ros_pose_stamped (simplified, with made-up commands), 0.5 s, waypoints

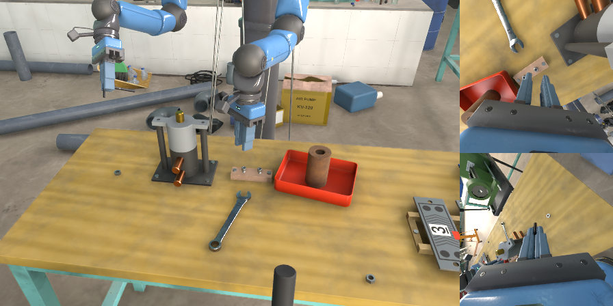R 609 -162 225, 58 34 -74, -18 -84 -52, 5. L 562 227 115, 8 -3 -100, -47 -88 -1, 21. Base. Camera 1307 555 662, -73 -36 -58, -43 90 -2
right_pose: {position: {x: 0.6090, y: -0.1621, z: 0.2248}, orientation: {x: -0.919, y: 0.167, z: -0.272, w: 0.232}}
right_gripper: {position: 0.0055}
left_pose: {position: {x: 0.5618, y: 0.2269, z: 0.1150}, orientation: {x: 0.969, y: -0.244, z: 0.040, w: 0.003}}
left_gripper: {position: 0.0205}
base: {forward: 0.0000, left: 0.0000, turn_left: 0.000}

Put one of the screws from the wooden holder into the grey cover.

right_pose: {position: {x: 0.6086, y: -0.1620, z: 0.2251}, orientation: {x: -0.919, y: 0.166, z: -0.272, w: 0.232}}
right_gripper: {position: 0.0000}
left_pose: {position: {x: 0.5612, y: 0.2277, z: 0.0364}, orientation: {x: 0.969, y: -0.246, z: 0.000, w: 0.001}}
